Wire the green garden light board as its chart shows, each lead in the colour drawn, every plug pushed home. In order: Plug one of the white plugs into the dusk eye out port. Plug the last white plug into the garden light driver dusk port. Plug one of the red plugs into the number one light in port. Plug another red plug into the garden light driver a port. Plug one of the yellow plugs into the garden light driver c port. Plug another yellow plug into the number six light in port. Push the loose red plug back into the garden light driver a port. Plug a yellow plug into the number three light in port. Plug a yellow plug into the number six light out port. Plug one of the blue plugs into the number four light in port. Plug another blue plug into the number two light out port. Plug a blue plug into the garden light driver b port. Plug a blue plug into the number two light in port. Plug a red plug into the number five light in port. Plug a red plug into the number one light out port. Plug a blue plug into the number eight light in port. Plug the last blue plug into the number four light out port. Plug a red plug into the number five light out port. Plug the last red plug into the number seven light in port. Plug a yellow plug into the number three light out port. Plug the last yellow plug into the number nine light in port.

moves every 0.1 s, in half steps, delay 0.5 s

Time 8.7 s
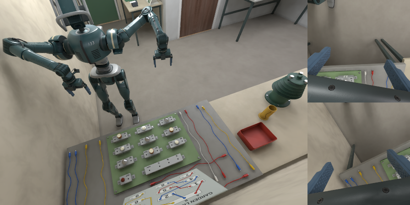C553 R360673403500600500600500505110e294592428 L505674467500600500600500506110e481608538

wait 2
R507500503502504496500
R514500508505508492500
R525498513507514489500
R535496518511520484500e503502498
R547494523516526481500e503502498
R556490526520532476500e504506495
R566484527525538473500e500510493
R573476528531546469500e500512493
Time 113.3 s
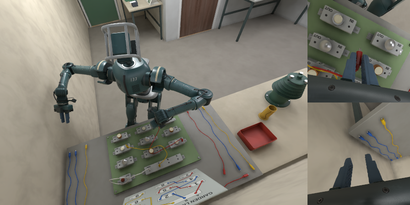C553 R329702363491577437599500485027e313669472 L493711359484595526583499555012e564667380

hold
hold
L501500502500500500500
hold
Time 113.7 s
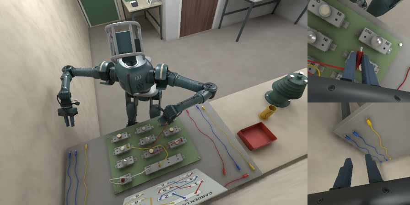C553 R338702357495577437600500492027e316669463 L501711363482595524580500560013e574668393

L501498502
hold
hold
hold
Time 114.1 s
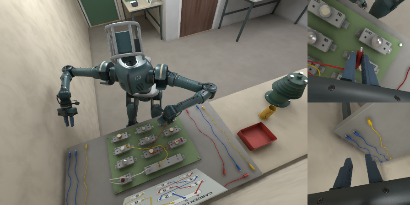C553 R337702357495577437600500492027e316669463 L501711363482595524580500560013e573668392

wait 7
L491480489499500498500
L480462475496500498500
L470448462492498495500
L467446457491498496500
L462448453488500496500
L459450452488500496500
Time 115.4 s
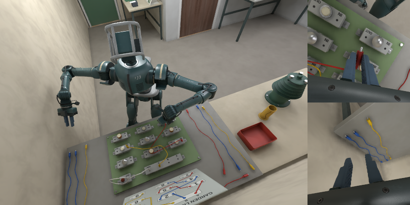C553 R338702357495577437600500492027e316669463 L501711363482595524580500560013e573668392

L458454451488500496500
L457458449488500496500
L454464448489500497500
L452468449489500497500e448474462
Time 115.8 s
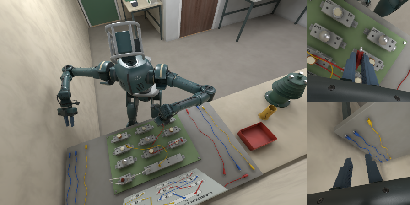C553 R338702358495577437600500492027e316669463 L495702356484597520580501560012e568665384

L457476456492500498500e456476471
L465484465494500499500
L480494479
L493498493497500499500
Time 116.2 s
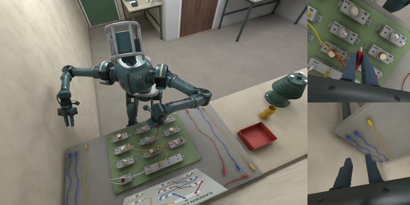C553 R338702358495577437600500492027e316669463 L486692346487598512580504560012e558660373

L500500500
hold
hold
hold
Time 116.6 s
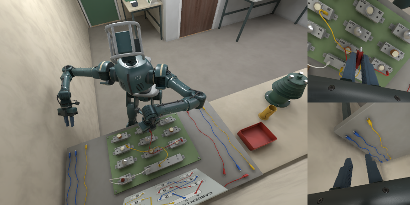C553 R338702358495577437600500492027e316669463 L477687337488599507580505559012e548656367

hold
hold
hold
L497486499494500499500
L494472499491500496500
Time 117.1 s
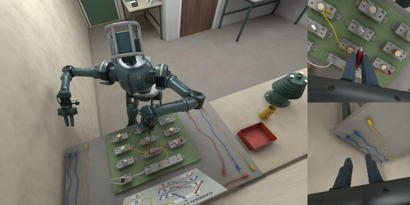C553 R338702358495577437600500492027e316669463 L476687336489599506580506559012e547655366

L492466498485500495500
L492464495482500494500
L492466495482500494500
L492466495484500493500
L493468497485500495500
L493472497488500496500e494470506
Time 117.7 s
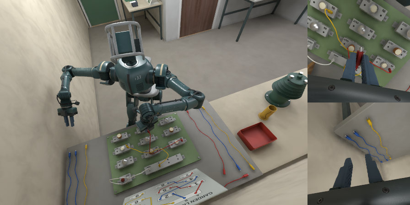C553 R338702358495577437600500492027e316669463 L476684336490599501580507559012e546654366

L496482498
hold
L500500500
hold
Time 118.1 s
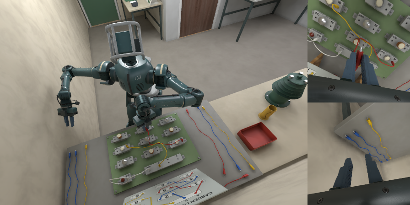C553 R338702358495577437600500492027e316669463 L474677335494599489581511558012e544649366

hold
hold
hold
hold
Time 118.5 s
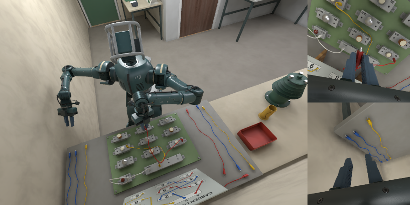C553 R338702358495577437600500492027e316669463 L473673335496599485581512558012e543645366

hold
hold
hold
hold
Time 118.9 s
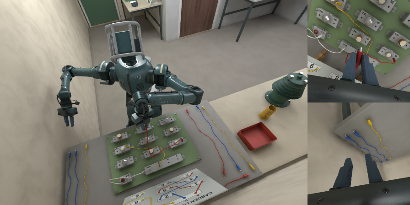C553 R338702358495577437600500492027e316669463 L473673335496599485581512558012e543645366

hold
hold
hold
hold
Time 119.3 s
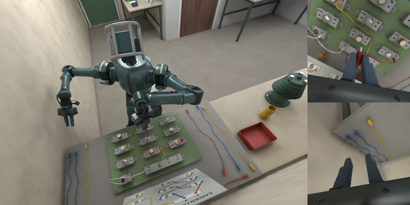C553 R338702358495577437600500492027e316669463 L473673335496599485581512558012e543645366

hold
hold
hold
hold
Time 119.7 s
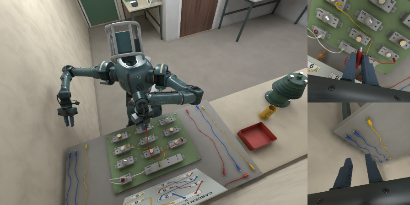C553 R338702358495577437600500492027e316669463 L473673335496599485581512558012e543645366

hold
L511530514509504504500
L521562530520506506500
L528584542533510508500
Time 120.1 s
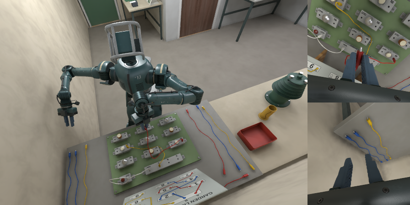C553 R338702358495577437600500492027e316669463 L473673335496599485581512558012e543645366

L529586548541514510500
L530586549546516514500
L529586548548518517500
L527584547551518518500e526554515
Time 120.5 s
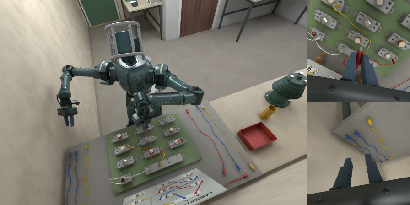C553 R337702358495577437600500492027e316669463 L475677337494599489582511557012e544647366

L525582544551516518500e521546515
L521584541549516519500
L519588538545514519500
L514588531539512518500
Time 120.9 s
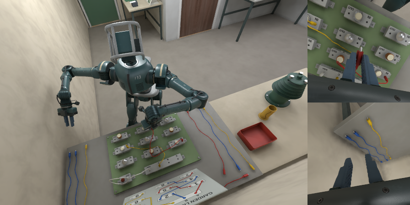C553 R338702358495577437600500492027e316669463 L480693345487598515586503551012e553659369

L510588524533510515500
L506582517521506508500
L503572512509502504500
L502560508
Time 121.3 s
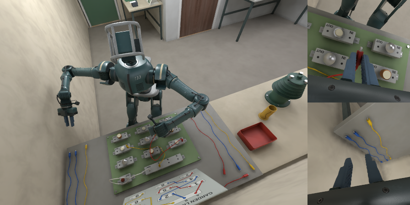C553 R338702358495577437600500492027e316669463 L486713355478581554592499539012e557670372

L502546503
L501536502500500500500
L500528500
L500522500
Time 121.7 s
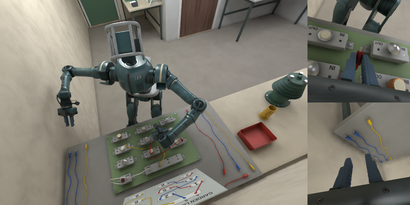C553 R338702358495577437600500492027e316669463 L488731360475566571594500534012e556680372

L500516500
L500516500
L499516498
L501516497
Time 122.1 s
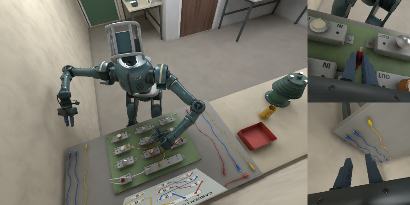C553 R338702358495577437600500492027e316669463 L488740361475565571594500534012e555685372

hold
hold
L502506496497500499511
hold
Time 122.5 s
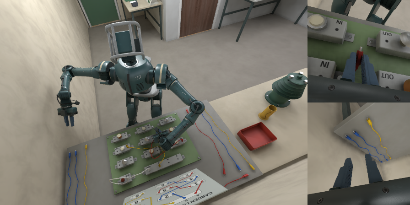C553 R338702358495577437600500492027e316669463 L488743361474565571594500533013e554686372

hold
hold
hold
L500500500
hold
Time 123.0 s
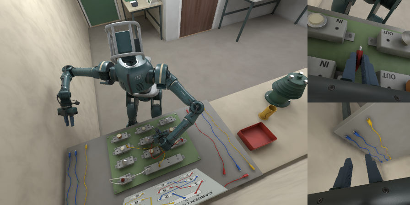C553 R338702358495577437600500492027e316669463 L488744361474565571594500534016e554687372

hold
hold
hold
L497500499
hold
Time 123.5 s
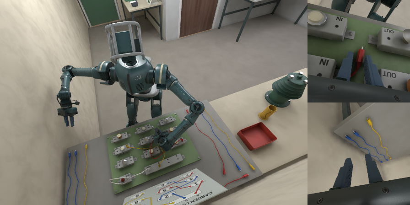C553 R338702358495577437600500492027e316669463 L488745361475566571594500534023e554687372

hold
hold
L500500504
L501500509500500500477
L502500508
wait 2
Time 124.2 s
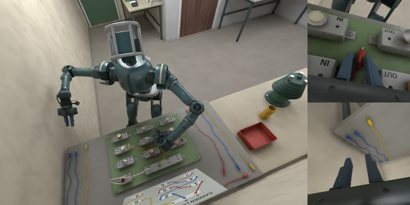C553 R338702358495577437600500492027e316669463 L488745361475566571594500534023e554687372

L500494500
L500464500e507478500
L500430500499500498500
L501402497488500496500
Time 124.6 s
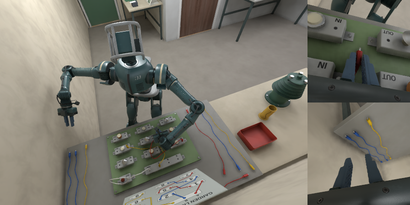C553 R338702358495577437600500492027e316669463 L488745362475566571594500533013e555687373

L501392494476500491500
L506388487464500487500
L514394477457500484500
L527408453449500482500
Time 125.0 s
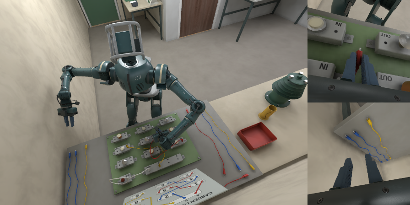C553 R338702358495577437600500492027e316669463 L488740362474566571594500534012e555685373

L542428432444500481500
L554454413442502479500e510458513
L561476401440500478500
L564490395440500478500
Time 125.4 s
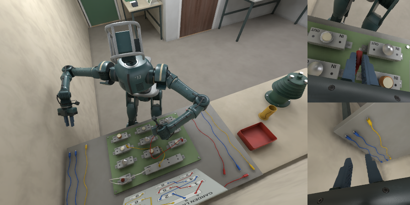C553 R338702358495577437600500492027e316669463 L489718360480580556594500534012e560675375

L564498395440500478500
L566504394440502478500
L563514396440502478500
L557540406444500481500
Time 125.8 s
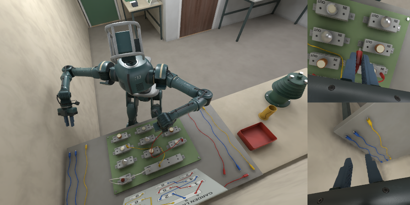C553 R338702358495577437600500492027e316669463 L498704345493598520594500533012e562665377

L548566421446500481500
L530586449453502484500
L511592477462502488500
L501590494475502494500e500526504
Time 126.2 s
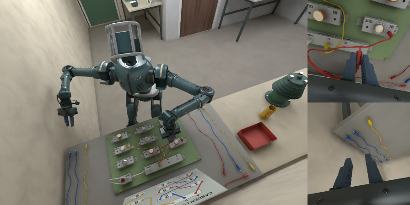C553 R338702358495577437600500492027e316669463 L512704323508597477594500533012e566664381

L498578501489502497500
L498548501
L498520501500500500500
hold
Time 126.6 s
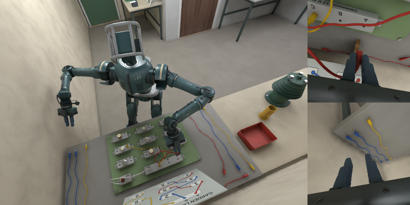C553 R338702358495577437600500492027e316669463 L521717309520581445594500534012e569669386

hold
L507490500518500503500
L511482498533500508500
L506482499526500508500
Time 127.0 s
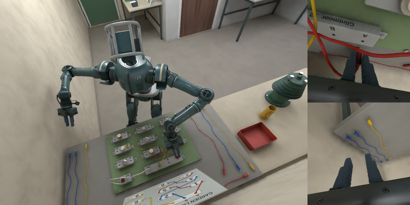C553 R338702358495577437600500492027e316669463 L521730309521576438594500533012e569674386

hold
hold
hold
L497510502485500498500
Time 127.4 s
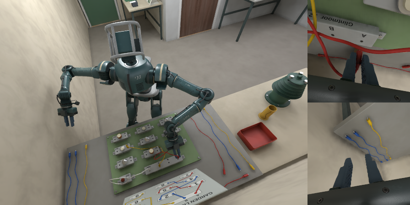C553 R338702358495577437600500492027e316669463 L522729309520581444594499533012e569673386

L495516503471500495500
L495512503475500497500
hold
hold
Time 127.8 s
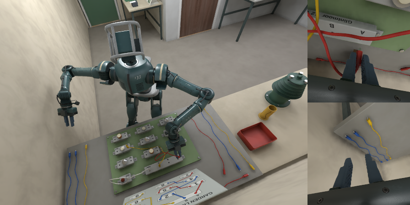C553 R338702358495577437600500492027e316669463 L522728309518585451594499533012e569672385

hold
L496512498502500499500
L492522495504500500500
L493524497
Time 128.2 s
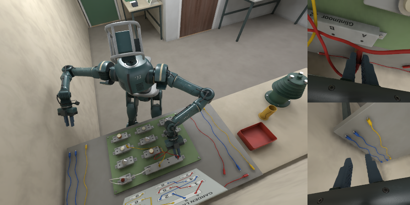C553 R338702358495577437600500492027e316669463 L521730309520577440594501533012e570674387

L497516499
L500512500
L498510501503500501500
hold
hold
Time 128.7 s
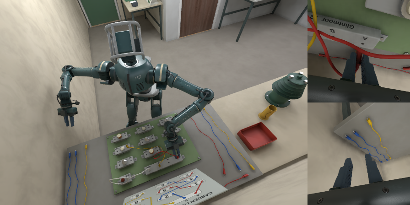C553 R338702358495577437600500492027e316669463 L520732309520577440594501533012e569675386

L507490503
L512478504500500500500
L511478503497500499500
hold
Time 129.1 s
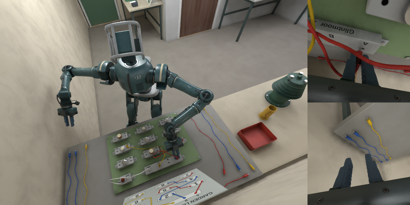C553 R338702358495577437600500492027e316669463 L520735308520578441594501533012e568675385

hold
hold
L498506501
L497512499
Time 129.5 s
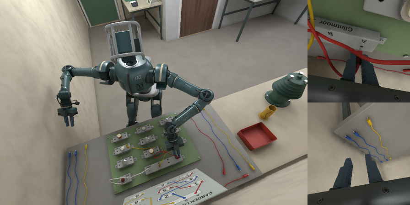C553 R338702358495577437600500492027e316669463 L521733309520578441594501533012e569675386

L497516499
L500514500
L500512500501500502500
L500510500
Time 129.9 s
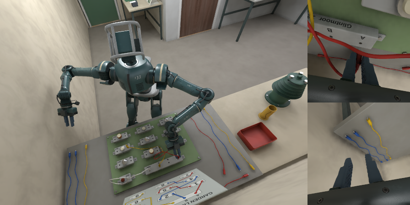C553 R338702358495577437600500492027e316669463 L522732309520578440594501533012e570674387

L498506501
hold
hold
L499512503504502502500
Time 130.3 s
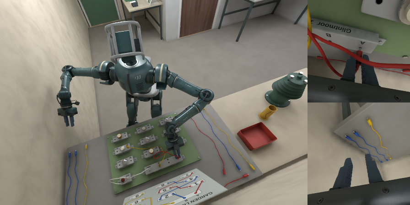C553 R338702358495577437600500492027e316669463 L521735309520578441594501533012e569675386

L498518504506502501500e497496495
L498524504507500503500
L499526506508500502500
L497526507
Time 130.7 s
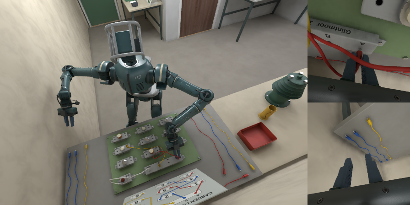C553 R338702358495577437600500492027e316669463 L522735309520578440594501533012e569676386

hold
hold
L498506504501500502500
L498498501497500499500
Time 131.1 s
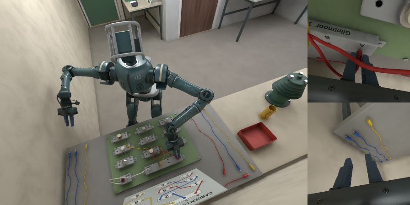C553 R337702358495577437600500492027e316669463 L522736309520578441594501533012e569675386

L498496501
hold
hold
L498496501500500500510
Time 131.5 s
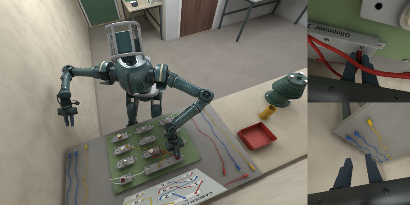C553 R337702358495577437600500492027e316669463 L522737309520578441594501533012e569675386

L498496501500500500509
hold
hold
L502500499
hold
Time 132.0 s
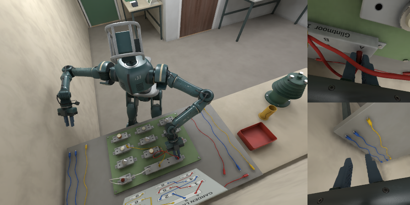C553 R338702358495577437600500492027e316669463 L522737309520578441594501533012e569675386

hold
hold
R520500487501478521503 L499492506
R542500477501456544500 L496480512
R550498471501444556500 L495472515
